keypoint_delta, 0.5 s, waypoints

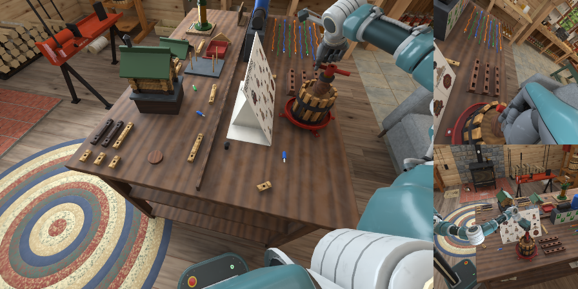R 365 375 606, 0 100 -1, 63 1 78, 0, tips 21 44 80, 18 45 123, 6 43 75, -10 40 66, -23 38 60. Base. Camera 632, 0 82 58, 100 0 0

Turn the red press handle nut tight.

R573500523499501502499500502t500500501i499504501m500500500r500500501l500500500 B500500500
